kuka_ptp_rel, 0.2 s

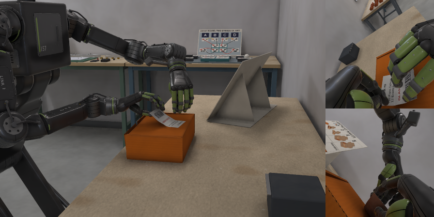R joints 19 23 -63 108 -58 -47 68, 485 8 110, 81 10 -58, 51 39 77, 12, tips 13 48 121, 30 75 127, 5 75 127, -13 78 122, -27 69 109. L joints 61 26 -64 78 82 -58 -30, 553 33 122, 4 -8 -100, -34 94 -9, 0, tips 15 -58 118, 22 -46 123, 5 -48 124, -13 -51 122, -27 -53 109. Torso joints 463. Base. Camera 808 -1112 434, -25 93 -25, 97 25 -2

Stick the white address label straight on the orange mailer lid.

R: PTP_REL {A1 0.02, A2 0.02, A3 0.03, A4 -0.05, A5 0.02, A6 0.05, A7 0.05}
R: GRIP(14.0)
R: SET_index({index_x -2.4, index_y 3.8, index_z -0.6})
R: SET_middle({middle_x 0.0, middle_y 1.3, middle_z -1.6})
L: PTP_REL {A1 -1.77, A2 4.18, A3 1.50, A4 1.87, A5 1.64, A6 -0.21, A7 -2.61}
